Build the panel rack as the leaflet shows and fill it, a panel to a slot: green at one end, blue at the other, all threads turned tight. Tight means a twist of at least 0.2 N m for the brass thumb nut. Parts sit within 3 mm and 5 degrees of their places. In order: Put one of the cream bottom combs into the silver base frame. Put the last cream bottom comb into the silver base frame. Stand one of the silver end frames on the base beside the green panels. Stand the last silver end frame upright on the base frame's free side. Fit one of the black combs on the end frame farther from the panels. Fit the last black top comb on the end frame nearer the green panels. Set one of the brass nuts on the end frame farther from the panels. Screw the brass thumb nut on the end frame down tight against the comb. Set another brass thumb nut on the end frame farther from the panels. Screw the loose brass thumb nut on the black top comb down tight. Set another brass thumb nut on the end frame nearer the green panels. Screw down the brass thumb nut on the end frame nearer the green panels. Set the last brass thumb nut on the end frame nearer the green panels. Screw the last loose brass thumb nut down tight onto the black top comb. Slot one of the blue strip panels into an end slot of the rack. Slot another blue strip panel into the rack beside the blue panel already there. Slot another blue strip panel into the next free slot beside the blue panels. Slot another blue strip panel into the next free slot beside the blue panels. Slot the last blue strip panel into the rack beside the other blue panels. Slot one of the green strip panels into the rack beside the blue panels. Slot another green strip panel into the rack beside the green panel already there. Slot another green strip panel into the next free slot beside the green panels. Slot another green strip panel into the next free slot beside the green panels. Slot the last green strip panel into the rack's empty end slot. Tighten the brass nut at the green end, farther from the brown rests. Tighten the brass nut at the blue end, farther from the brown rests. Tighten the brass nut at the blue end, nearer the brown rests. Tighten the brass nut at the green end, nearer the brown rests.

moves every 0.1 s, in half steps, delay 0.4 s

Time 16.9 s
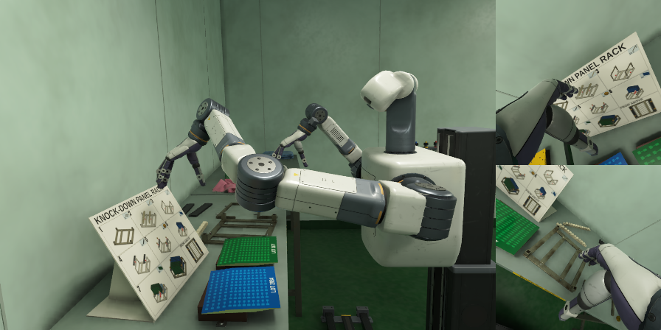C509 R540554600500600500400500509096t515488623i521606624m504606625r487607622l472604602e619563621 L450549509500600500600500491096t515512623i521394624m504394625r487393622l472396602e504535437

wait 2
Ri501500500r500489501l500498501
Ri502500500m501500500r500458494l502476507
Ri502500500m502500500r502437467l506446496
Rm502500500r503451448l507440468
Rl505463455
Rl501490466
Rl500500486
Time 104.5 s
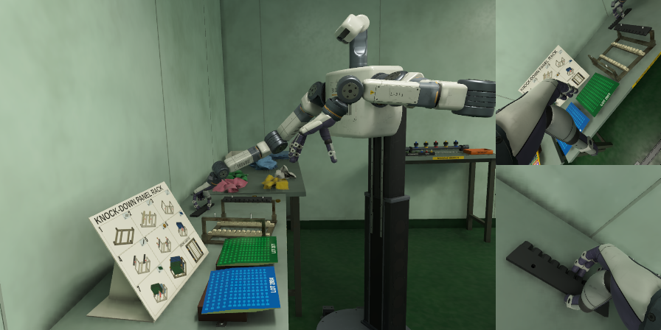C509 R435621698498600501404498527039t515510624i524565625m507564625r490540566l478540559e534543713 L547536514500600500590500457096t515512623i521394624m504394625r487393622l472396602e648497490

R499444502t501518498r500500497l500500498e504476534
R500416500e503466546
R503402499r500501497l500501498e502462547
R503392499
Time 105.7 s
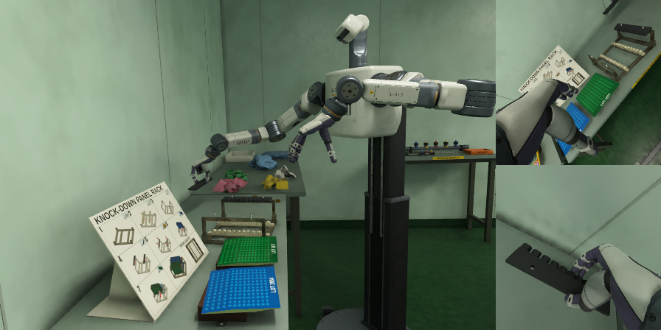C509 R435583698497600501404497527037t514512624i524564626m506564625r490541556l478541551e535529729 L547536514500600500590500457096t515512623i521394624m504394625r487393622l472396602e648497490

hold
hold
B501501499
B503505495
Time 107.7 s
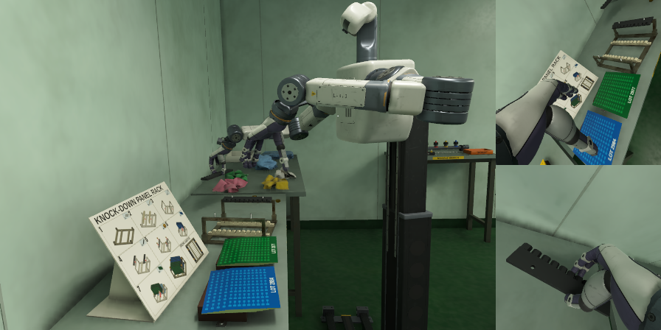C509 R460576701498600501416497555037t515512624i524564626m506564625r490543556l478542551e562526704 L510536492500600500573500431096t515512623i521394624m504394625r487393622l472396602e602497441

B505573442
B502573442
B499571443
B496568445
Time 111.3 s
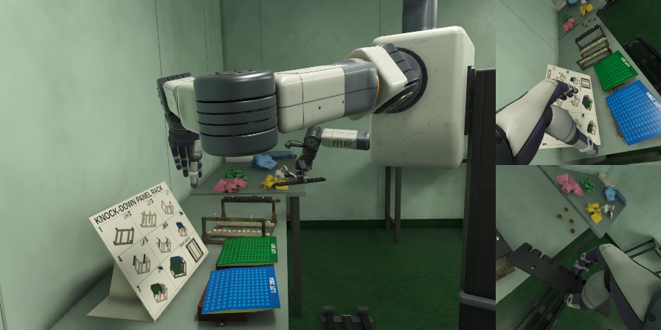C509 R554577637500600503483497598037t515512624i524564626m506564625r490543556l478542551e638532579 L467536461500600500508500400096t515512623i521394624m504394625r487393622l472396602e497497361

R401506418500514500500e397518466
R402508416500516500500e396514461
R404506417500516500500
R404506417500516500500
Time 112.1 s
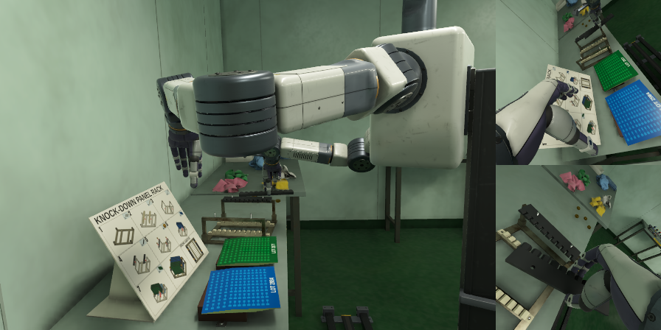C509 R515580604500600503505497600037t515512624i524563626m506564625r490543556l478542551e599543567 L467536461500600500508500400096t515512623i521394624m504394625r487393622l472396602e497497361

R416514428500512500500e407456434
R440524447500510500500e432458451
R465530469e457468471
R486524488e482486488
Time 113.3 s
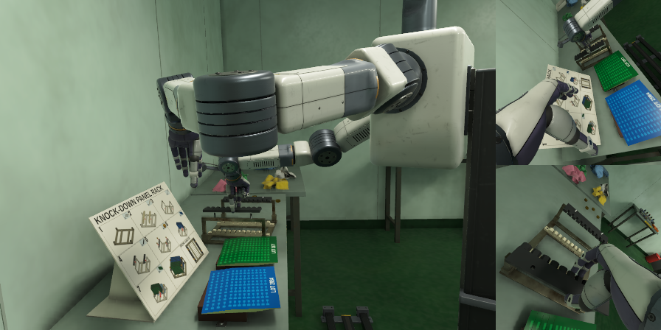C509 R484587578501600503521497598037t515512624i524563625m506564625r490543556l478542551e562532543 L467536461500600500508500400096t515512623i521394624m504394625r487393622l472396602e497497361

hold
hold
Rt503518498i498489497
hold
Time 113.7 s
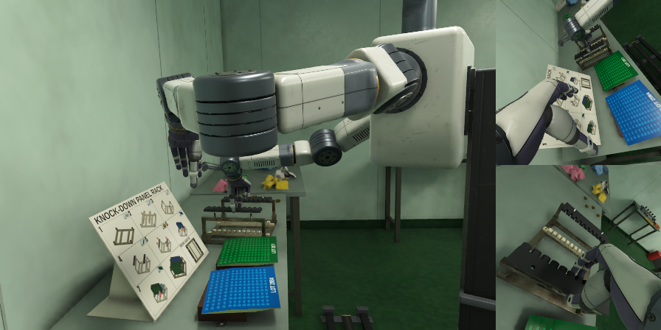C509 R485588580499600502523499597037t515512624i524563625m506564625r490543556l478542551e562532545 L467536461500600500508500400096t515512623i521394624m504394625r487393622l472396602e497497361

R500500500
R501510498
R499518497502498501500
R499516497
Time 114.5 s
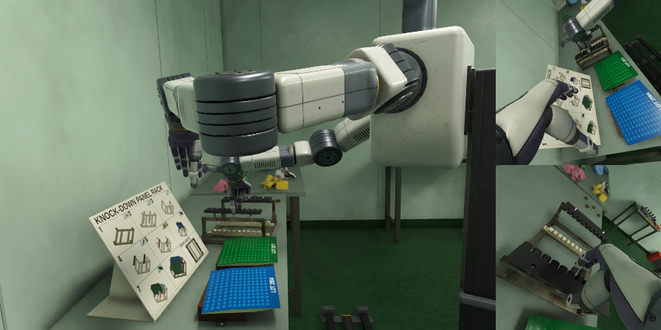C509 R485590580499600502522498598037t516512624i524563626m506564625r490543556l478542551e563532545 L467536461500600500508500400096t515512623i521394624m504394625r487393622l472396602e497497361

R503500499500494500500e511504515
R502504501
R502508501t500518498m500495498
hold
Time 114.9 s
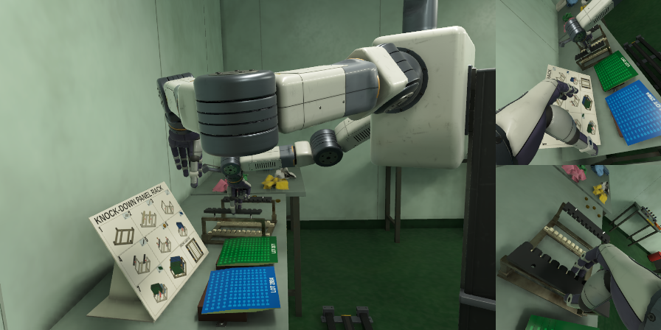C509 R485590580499600502522498598037t516512624i524563626m506564625r490543556l478542551e563532545 L467536461500600500508500400096t515512623i521394624m504394625r487393622l472396602e497497361

R501508498
hold
hold
hold
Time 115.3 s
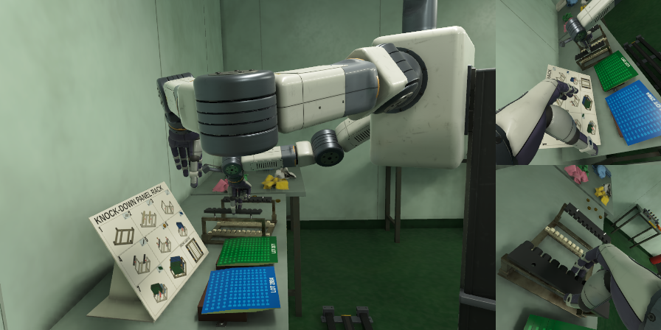C509 R485590580498600502519498598037t517512625i524564626m507563625r490543556l478542551e564532546 L467536461500600500508500400096t515512623i521394624m504394625r487393622l472396602e497497361

R502504501499498497500t498518498
R502500501499494497500
R502504501
R500506500
R501506498
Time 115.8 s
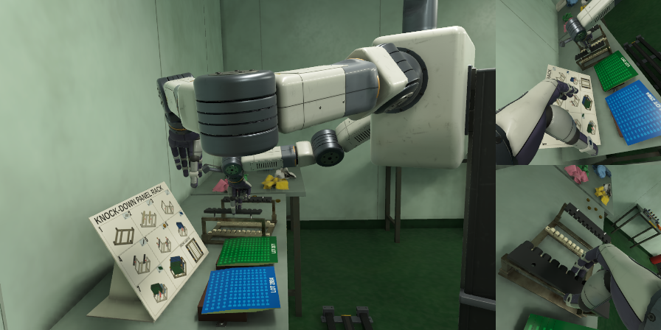C509 R485590580498600502519498598037t517512625i524564626m507563625r490543556l478542551e564533546 L468536461500600500508500400096t515512623i521394624m504394625r487393622l472396602e497497361

hold
hold
hold
R500512500501498503500
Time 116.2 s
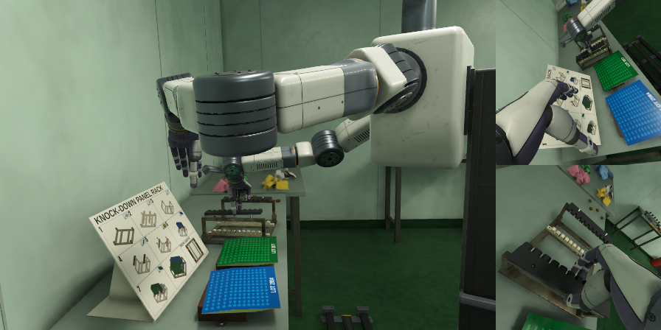C509 R485591580499600502517498599037t516512625i524564626m507564625r490543556l478542551e564533547 L467536461500600500508500400096t515512623i521394624m504394625r487393622l472396602e497497361

R502522501
R502520501501500503500
hold
hold
hold
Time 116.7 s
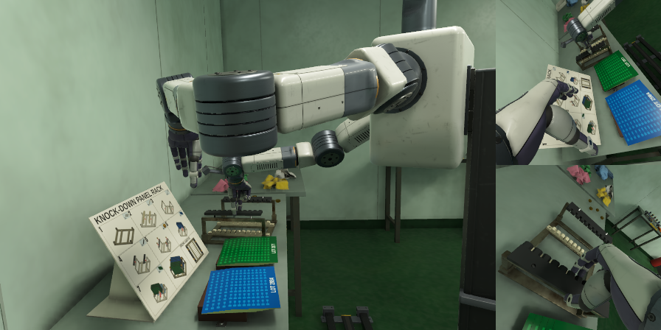C509 R485592580499600502517498599037t516512625i524564626m507564625r490543556l478542551e565533546 L467536461500600500508500400096t515512623i521394624m504394625r487393622l472396602e497497361

Rt499514499i498492498m500496499
Rt500505500i499497499m500499500
Rt500499500i500501500m500501500
Rt500497500i501503500m500503500
Rt500495500i500505500m500505500
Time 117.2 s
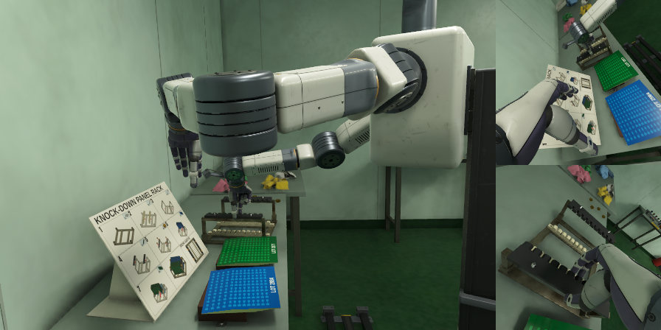C509 R485594580498600502517498599037t516512625i524564626m507564625r490543556l478542551e565534546 L467536461500600500508500400096t515512623i521394624m504394625r487393622l472396602e497497361

Rt499489499i500521499m500519499r500498504l500500503
Rt499495499i500517499m500517499l500499503
Rt499502500r500498507l501498506
Rt500508500i500502500m499503500r500500504l500499503
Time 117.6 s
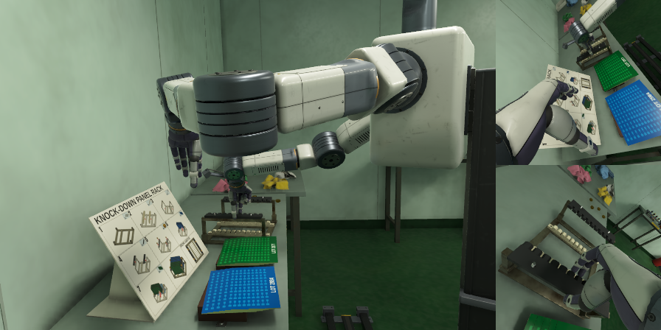C509 R485594580498600502517498599042t516509625i524566626m507566626r490543556l478542551e565534546 L467536461500600500508500400096t515512623i521394624m504394625r487393622l472396602e497497361

Rr500500502l500500503
R500496500i499499500r500500502l500500502
R500476500
R500452500r500500502
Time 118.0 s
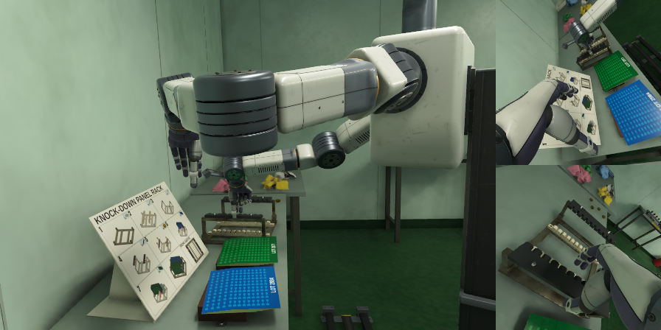C509 R485594580498600502517498599064t515505624i524584625m507584625r490541562l478540556e565534546 L467536461500600500508500400096t515512623i521394624m504394625r487393622l472396602e497497361

R500428500r500500502l501500501
R500418500
R500422500
R500440500l500499501
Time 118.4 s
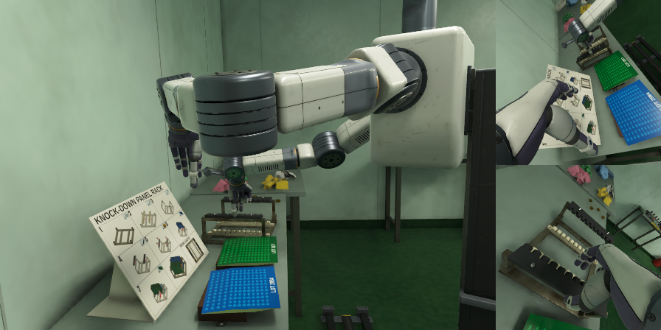C509 R485591580498600502517498599059t515510624i523583625m506584625r490541564l478540558e565534546 L467536461500600500508500400096t515512623i521394624m504394625r487393622l472396602e497497361

R500468500
R500488500
hold
hold
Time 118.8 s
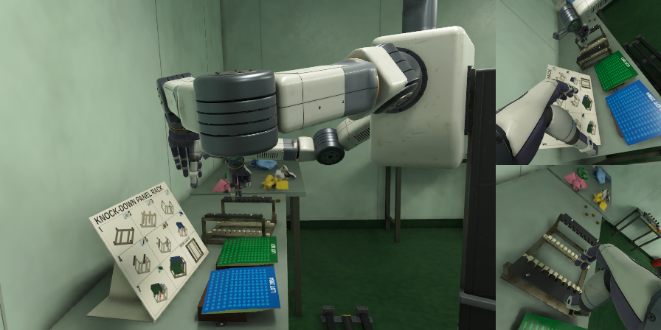C509 R485576580497600502517498599058t515510624i523583625m506584625r490541566l479540559e566532550 L467536461500600500508500400096t515512623i521394624m504394625r487393622l472396602e497497361

hold
B500498501
B503495505
B507490511
B509483517
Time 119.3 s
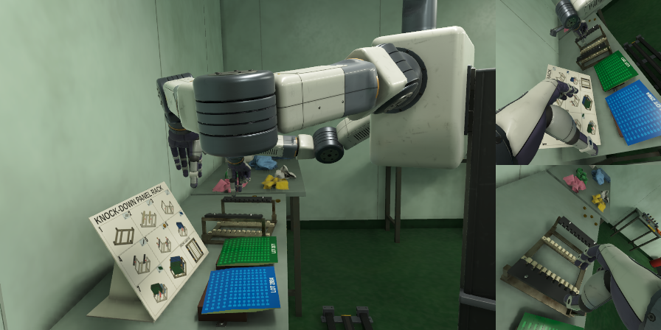C509 R485573580498600502517498599058t515510624i523583625m506584625r490541566l479539560e566531551 L467536461500600500508500400096t515512623i521394624m504394625r487393622l472396602e497497361

B512476523
B515471528
B517466532
B518461536
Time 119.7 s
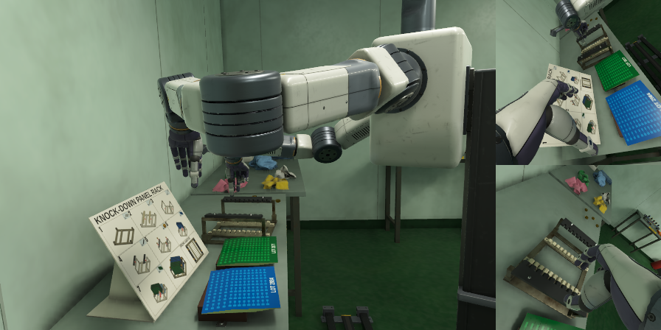C509 R483573580498600503514498599058t515510624i523583625m506584625r490541566l479539560e565531553 L467536461500600501511501401096t515512623i521394624m504394625r487393622l472396602e499497362

B520455541
B520450545
B520444549
B520440551
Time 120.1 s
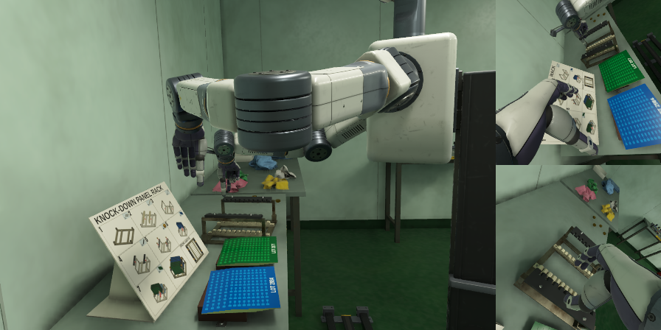C509 R474573584497600502506498600058t515510624i523583625m506584625r490541566l479539560e558531563 L469536464500600501520501402096t515512623i521394624m504394625r487393622l472396602e508497367

B518436554
B516433556
B514432556
B510430557
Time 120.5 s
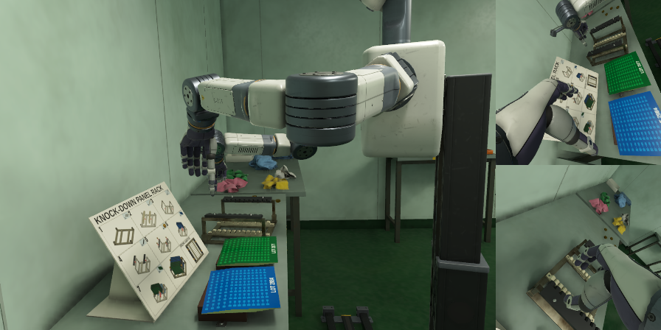C509 R462573588497600502491498600058t515510624i523583625m506584625r490541566l479539560e548531579 L474536468500600501533501406096t515512623i521394624m504394625r487393622l472396602e526497378

B507429557
B505430556
B501433554
B498435554
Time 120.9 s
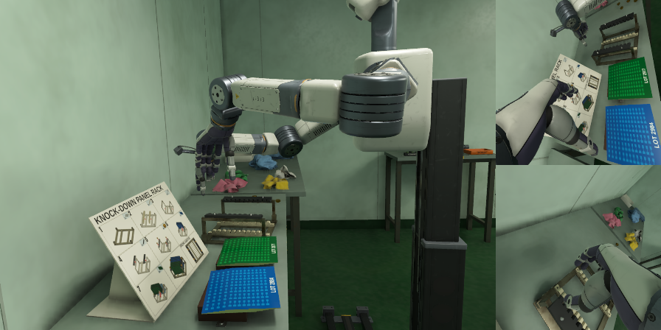C509 R451573592497600501474498597058t515510624i523583625m506584625r490541566l479539560e537531597 L484536476500600501549501413096t515512623i521394624m504394625r487393622l472396602e549497395

B496438552
B494442548
B492447544
B491453540
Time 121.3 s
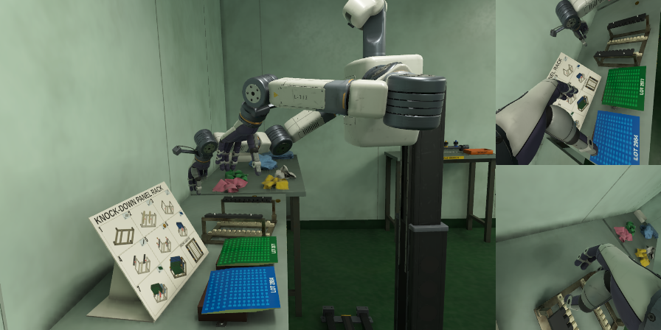C509 R446573594497600501458498591058t515510624i523583625m506584625r490541566l479539560e529531613 L498536485500600500563500422096t515512623i521394624m504394625r487393622l472396602e575497416

B491458536
B492465531
B492471526
B492478521
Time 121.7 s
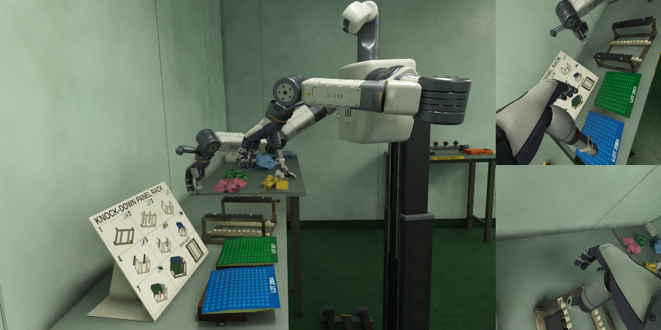C509 R445573593497600500446498584058t515510624i523583625m506584625r490541566l479539560e524531625 L512536494500600500574500432096t515512623i521394624m504394625r487393622l472396602e599497437

B495484516
B497489510
hold
hold
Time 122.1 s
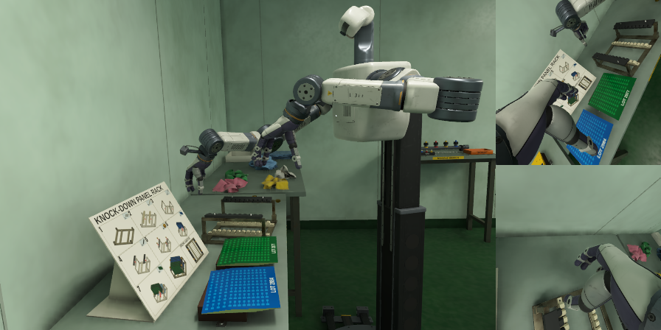C509 R446573592497600500438498579058t515510624i523583625m506584625r490541566l479539560e521531632 L522536499500600500580500439096t515512623i521394624m504394625r487393622l472396602e614497453

hold
hold
hold
hold
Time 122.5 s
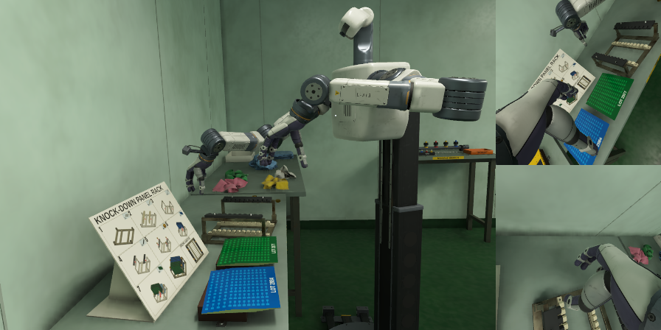C509 R446573592497600500436498577058t515510624i523583625m506584625r490541566l479539560e520531634 L525536501500600500581500441096t515512623i521394624m504394625r487393622l472396602e620497458

hold
hold
hold
R512504525500484500500t500505500i500495500m500496500
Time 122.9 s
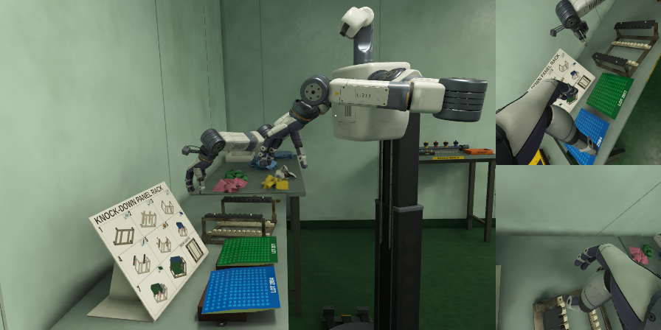C509 R446573592497600500436498577058t515510624i523583625m506584625r490541566l479539560e520531634 L525536500500600500581500441096t515512623i521394624m504394625r487393622l472396602e620497458

R526506554500468500500t500506500m500495500
R541512589500452500500i500495500m500495500
R549512606498440499500t500504500i500496500m500495500
R555514618499434497500i500499500m500499500l500500499e551522687
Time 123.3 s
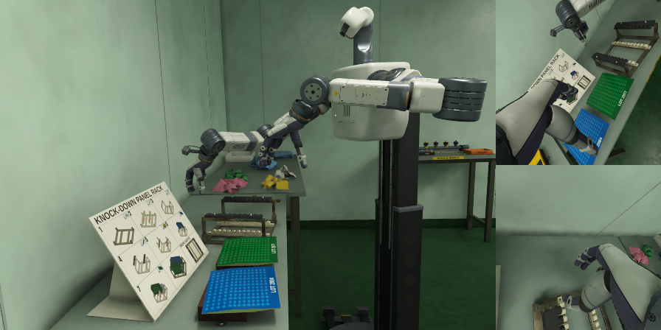C509 R447573592497600500436498576058t515510624i523583625m506584625r490541566l479539560e520531634 L525536500500600500581500441096t515512623i521394624m504394625r487393622l472396602e620497458

R558514614501432498500t500508500i500496500m500497500r500500498l500501498e560498686
R558512610501432498500t500501500i500499500m500499500r500499500l501500500e568476677
R557512612501432498500t500506499i500496499m500495499r500500499l501500499e576456668
R554512612498434499500t500498500i500501500m501500500r500500501l500500501e580432659
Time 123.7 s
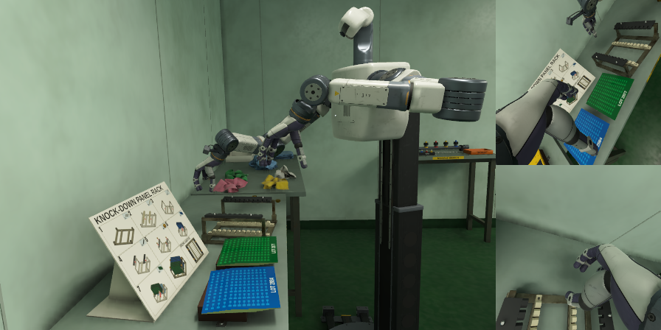C509 R455576610497600498413498549045t515516624i523577625m506577625r490541566l479539560e525540660 L525536501500600501581500441096t515512623i521394624m504394625r487393622l472396602e620497458

R555516615498432499500m500501500
R555516615498432499500
R553518611500434500500
R546520599500440500500
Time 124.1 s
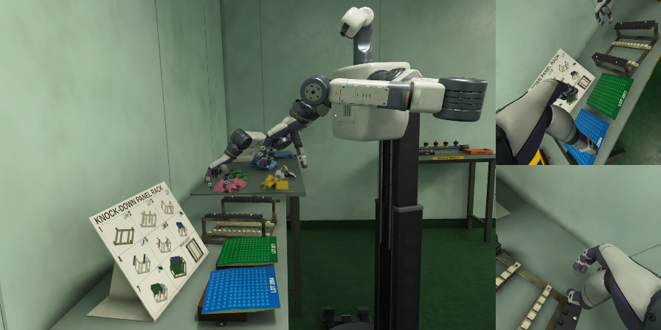C509 R466578632498600499400499504037t515521624i523573625m506574625r490540565l479539559e538537696 L525536500500600501581501441096t515512623i521394624m504394625r487393622l472396602e620497458

R540522590498446499500
R536522582498452499500
R532524577500456500500
R531524572500458500500
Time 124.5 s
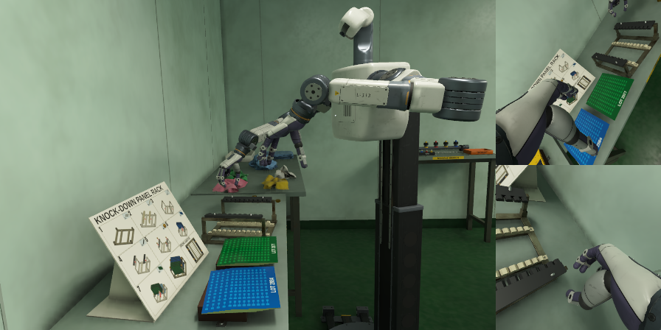C509 R477582654499600499409499459042t515519624i523575625m506576625r490540566l478539560e554517722 L525536501500600500581501441096t515512623i521394624m504394625r487393622l472396602e620497458

R530524569500458500500
R533524569500456500500
R535526572500454500500
R536528578500448500500
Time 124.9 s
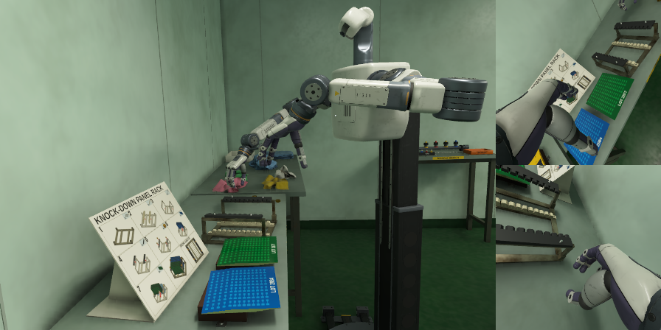C509 R485586671500600499427499432042t515519624i523575625m506576625r490540566l478539560e561502729 L525536500500600501581500441096t515512623i521394624m504394625r487393622l472396602e620497458

R541532589500442500500
R548536600500436500500
R552538608499432502500
R553540607501432503500
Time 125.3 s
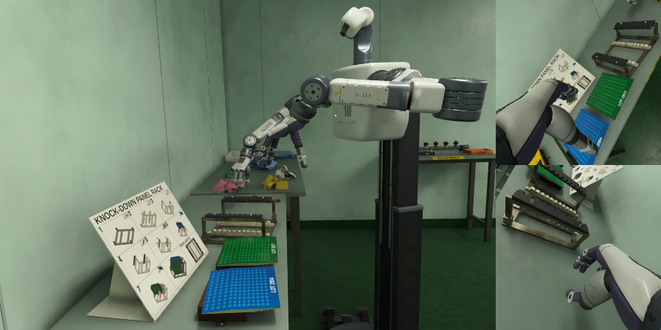C509 R492592686501600499451500413042t515519624i523575625m506576625r490540566l478539560e564498731 L525536500500600500581500441096t515512623i521394624m504394625r487393622l472396602e620497458

R547546598502438501500
R540552583503446499500
R527556552501464498500
R514550526501482498500
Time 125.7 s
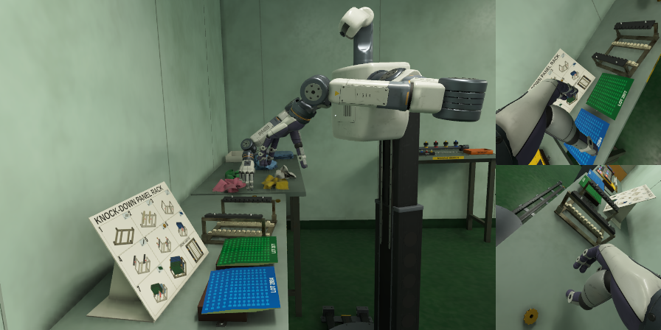C509 R501599706500600499492499400042t515519624i523575625m506576625r490540566l478539560e564502731 L525536500500600500581500441096t515512623i521394624m504394625r487393622l472396602e620497458

R503534509
R499512502503498499500
hold
hold
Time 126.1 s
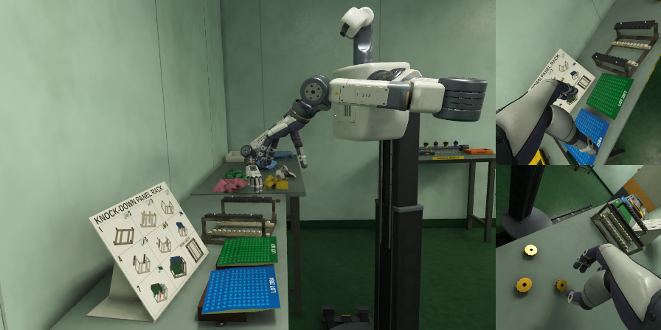C509 R508609720500600499524499403042t515519624i523575625m506576625r490540566l478539560e562513727 L525536500500600500581500441096t515512623i521394624m504394625r487393622l472396602e620497458

R500504500
R499520502
R499536502
R500542500
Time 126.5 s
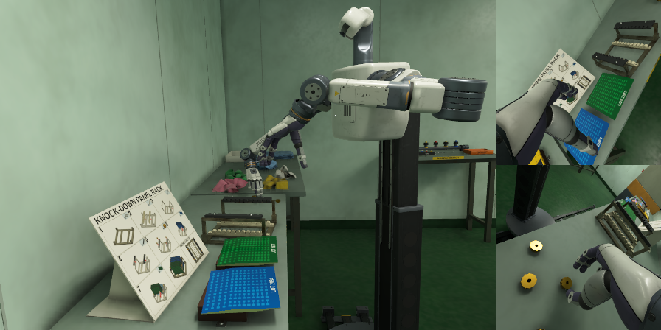C509 R508611721500600500525500403042t515519624i523575625m506576625r490540566l478539560e560517725 L525536500500600500581500441096t515512623i521394624m504394625r487393622l472396602e620497458

R500538500
R502524501
hold
hold
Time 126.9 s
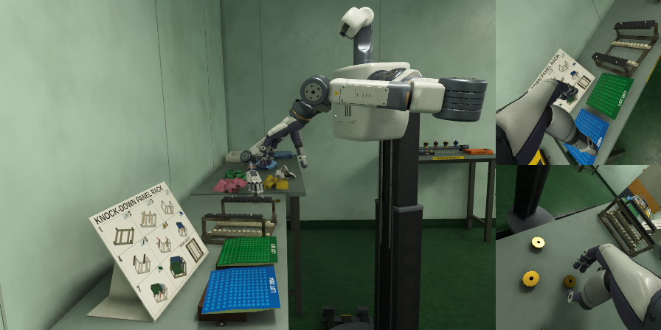C509 R508616721500600500525500403042t515519624i523575625m506576625r490540566l478539560e559520723 L525536500500600500581500441096t515512623i521394624m504394625r487393622l472396602e620497458

hold
Rt500505500i500495500m500496500
hold
Ri500495500m500496500
Rt500503500i500495500m500496500
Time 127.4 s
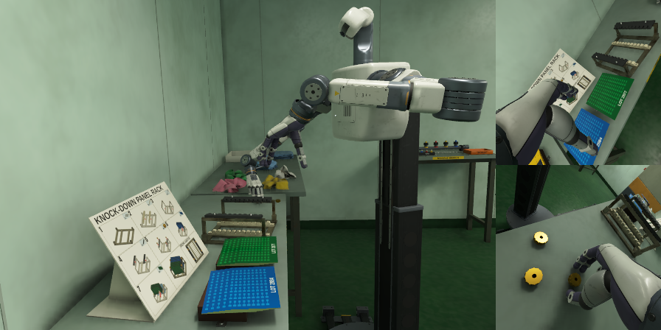C509 R508620721500600500525500403042t515519624i523575625m506576625r490540566l478539560e557524720 L525536500500600500581500441096t515512623i521394624m504394625r487393622l472396602e620497458

Rt500503500i500495500m500496500
Rt500503500i500495500m500496500
Rt500503500i500495500m500496500
Rt500503500i500495500m500496500
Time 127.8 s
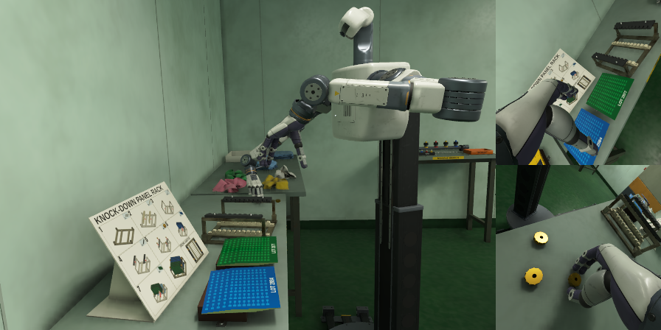C509 R508620721500600500525500403032t515523624i523570625m506571625r490540566l478539560e557524720 L525536500500600500581500441096t515512623i521394624m504394625r487393622l472396602e620497458

Rt500504500i500499500m500496500
Rt500499500m500496500
Ri500501500m500496501
Rt500505499i500496499m500499499
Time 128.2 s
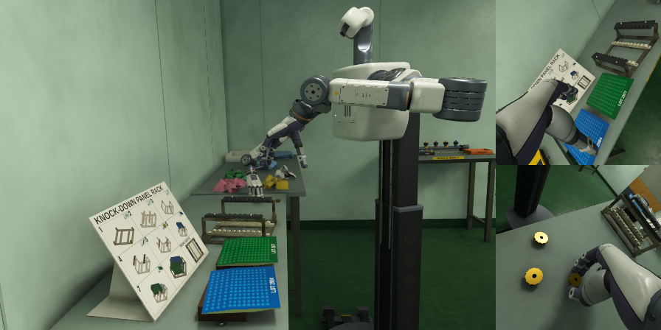C509 R508620721500600500525500403024t515526624i523564626m506566625r490540566l478539560e557524720 L525536500500600500581500441096t515512623i521394624m504394625r487393622l472396602e620497458

Rt501515497i499493498m500497498r500500498l501500498
Rr500500497
R499486494500496500500i499493498m500495498l501500497e502480508
R500462486500492500500t501513497i499492498r500500497
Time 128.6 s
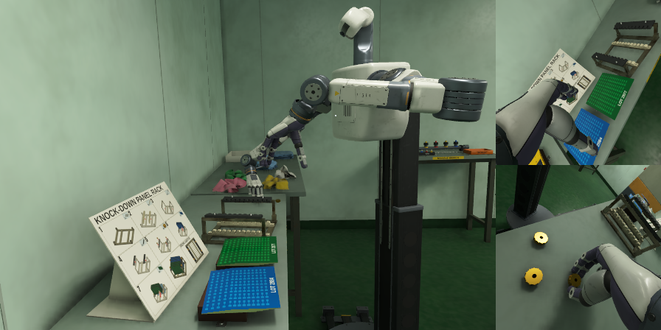C509 R508620721500600500525500403023t515525624i524564626m506562626r490540566l478539560e557524720 L525536500500600500581500441096t515512623i521394624m504394625r487393622l472396602e620497458

R503442463500482500500t501514496m500494498r500500497l501500497
R506436431500468500500r500500497
R505438404500454500500i499491497m500494497r500500497l500500498
R505444387500446500500t501516495i498490497m500493497r500500497l500500498
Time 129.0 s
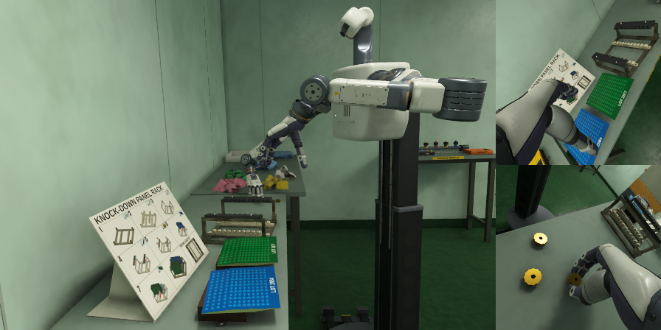C509 R508618720500600500527500404019t515529624i524563625m506563625r490540563l479539557e557523720 L525536500500600500581500441096t515512623i521394624m504394625r487393622l472396602e620497458

R505448380498442499500t501518494i498489496m500492496l500500498
R506448378498440499500t501519494r500501498l500501498
R506448378498440499500t502519494
R505448380500440500500i498490497r499501499e457520471
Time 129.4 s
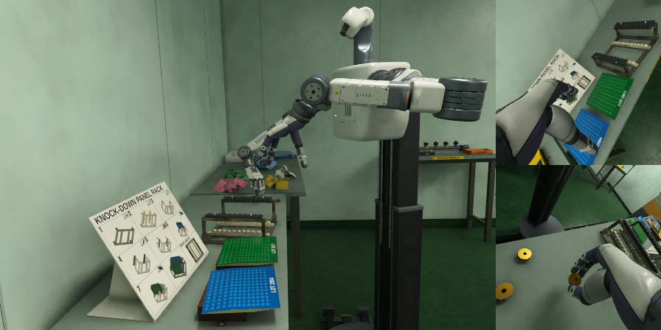C509 R509606706500600501549501413019t515529624i524563625m506563625r490540559l479539554e560513726 L525536501500600500581500441096t515512623i521394624m504394625r487393622l472396602e620497458

R506448378500440500500
R507448379498440499500m499492497r499501499l500501499
R522452382498438499500
R544456390500432500500
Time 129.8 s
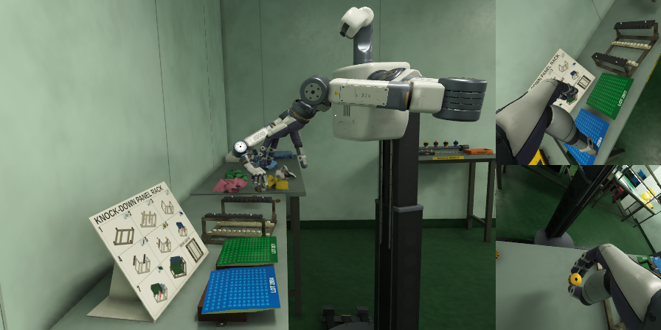C509 R510596681500600500580500440018t515529624i524562625m506563624r491541557l479540552e555514724 L525536500500600500581500441096t515512623i521394624m504394625r487393622l472396602e620497458

R574468405500432500500r500502499l500501500
R600482428501434498500e473514469
R587492443499438497500e464500468
R535496449498444499500e446494451
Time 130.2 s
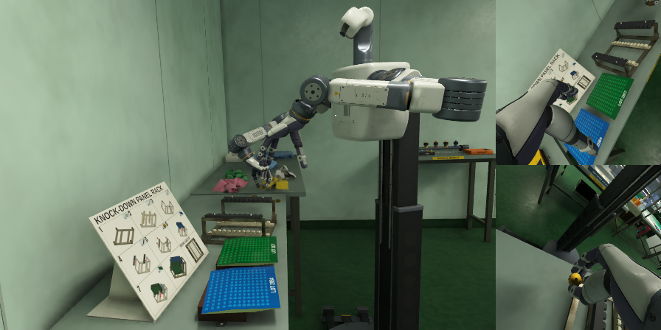C509 R514586657499600500598500480018t515529624i524563625m505563624r490542556l478541551e545520715 L525536500500600500581500441096t515512623i521394624m504394625r487393622l472396602e620497458

R469500453498460499500e435486439
R417506462501480498500e431468438
R405516476e440462447
R429528488e463478462
